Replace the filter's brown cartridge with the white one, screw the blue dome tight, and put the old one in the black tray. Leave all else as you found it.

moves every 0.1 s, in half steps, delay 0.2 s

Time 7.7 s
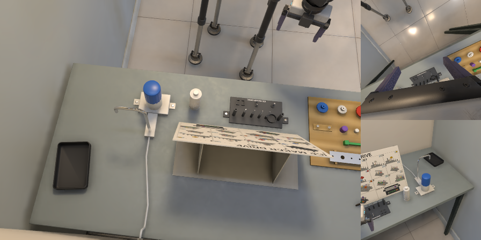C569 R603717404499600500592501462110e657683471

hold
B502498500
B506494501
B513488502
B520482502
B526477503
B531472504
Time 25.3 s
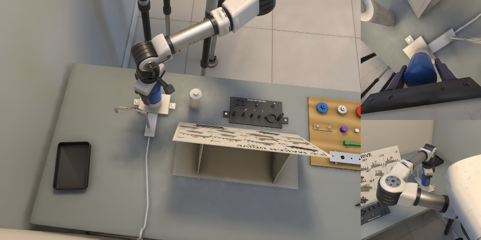C569 R484747365500600500443500418070e563677407

R500500500500608500500e507530497
R500500500502610500500
R500502500502610500500
R500500500500608500500
R500500500500608498500
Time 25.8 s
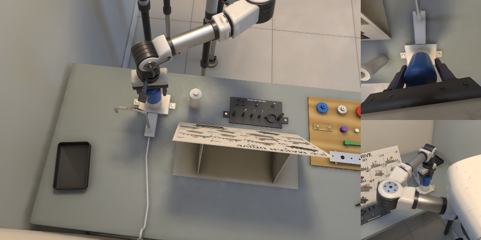C569 R485747365500600500400500505070e564684406

R500500500502610498500
R500500500502610500500
R500500500502608500500
R500500500500608500500
R500500500500610500500e502524498
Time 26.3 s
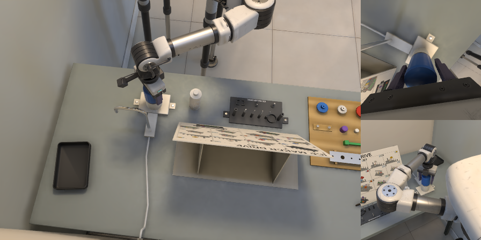C569 R485747365500600500452500588070e565689405

R500500500502610498500
R500502500502608498500
R500500500500608500500
R500500500500608500500
R500500500502610498500
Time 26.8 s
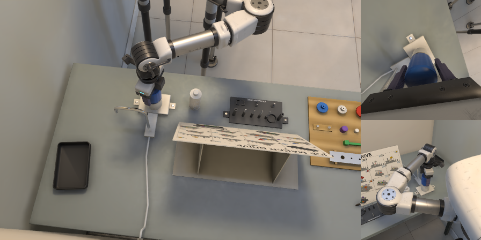C569 R484747365500600500550500587070e565694404

R500500500502606498500
R500500500500586500500
R500500500500562500460
R500500500500538500460
R500500500500518500460
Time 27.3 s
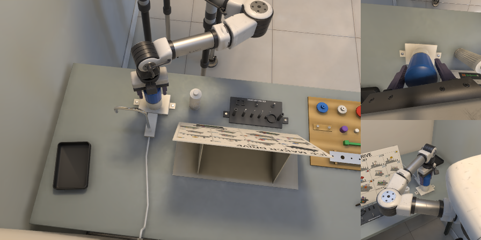C569 R484747365500600500600500510070e565698404

hold
R500500500500502500460
R500500500500500500490
R500500500500500500490
R500500500500500500490
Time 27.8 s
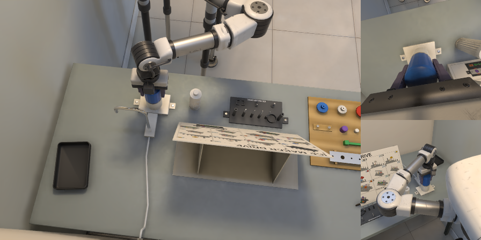C569 R485747365500600500600500492059e565698404

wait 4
R500500500500476500500
R500500500500450500500e496498497
R500500500500422500500
R500500500500402500500
R500500500500392500500
R500500500498390500500
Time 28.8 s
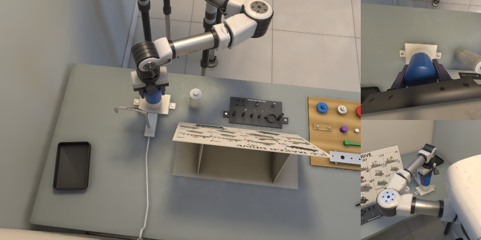C569 R485747365500600500597500525059e565697404

R500500500498390500500e502490502
R500500500498390500500
R500500500498390500500
R500500500496390499500
R500500498496390499500
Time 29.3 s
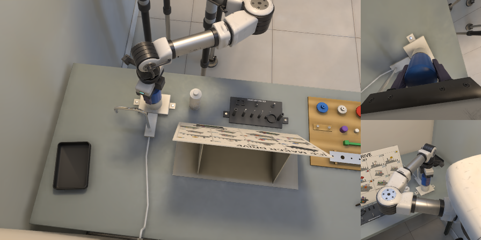C569 R485747365500600501529499596059e565694404

R500500498496390499500
R500500498496390497500
R500500498496390497500e498482502
R500500498496390497500
R500500498496390497500
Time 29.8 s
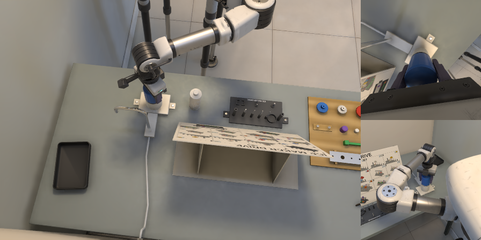C569 R484747365499600502433498574059e565688405

R500500498497390495500
R500500498497390495500
R500500498497390495500
R502500498499390496500e492472501
R502500498499390496500
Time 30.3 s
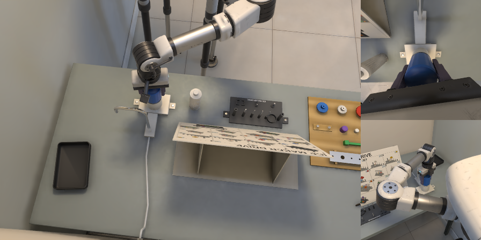C569 R484747365498600501402498481059e564683406

R502500500499394496500
R500500500499412496500
R500500500499436496500
R500500500501466496500
hold
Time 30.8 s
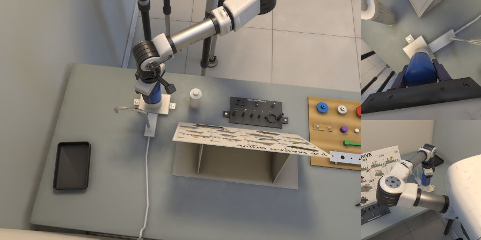C569 R484747365498600500460499409059e563676408

hold
R500500500501500496511
hold
hold
hold
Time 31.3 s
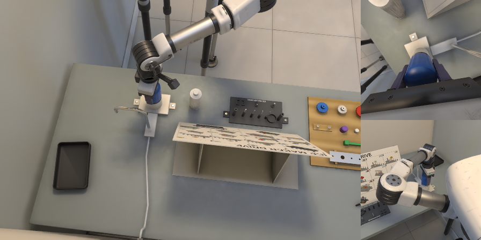C569 R484747365499600500474500403059e563674408

R502500500500504498500
R502500500500522498500e503514496
R500500500500546500500
R500500498500576500500
R500500500500598498500
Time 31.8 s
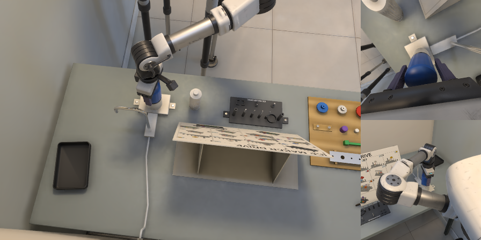C569 R485747365500600500463500407070e563675407

R500500500502606498500
R500500500502608500500
R500500500502610500500
R500500500500610500500
R500500500500608500500
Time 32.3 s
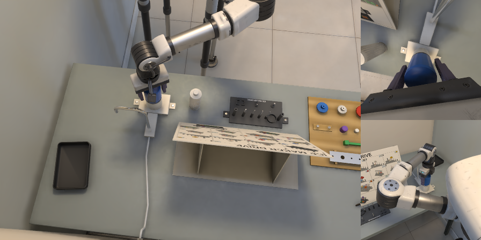C569 R485747365500600500403500474070e564681406

R500500500500608500500
R500502500502610498500
R500502500502610498500e501526494
R500500500502608500500
R500500500500608500500
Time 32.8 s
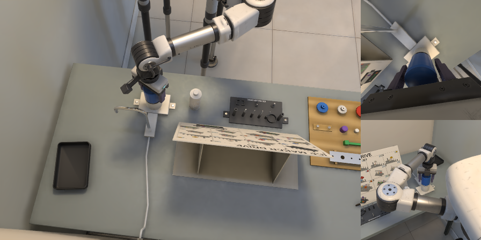C569 R485747365500600500421500561070e565687405

R500500500500610500500
R500500500502610498500
R500500500502608498500
R500500500502608500500
R500500500500610500500
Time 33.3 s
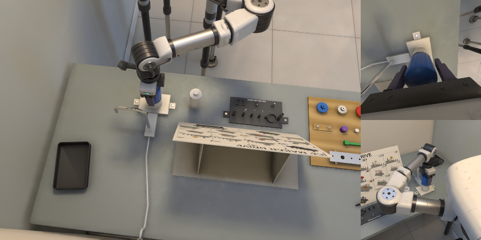C569 R485747365500600500521500598070e565693404

R500500500500610500500
R500500500502608498500
R500500500502604498500
R500500500500586500500
R500500500500564500460
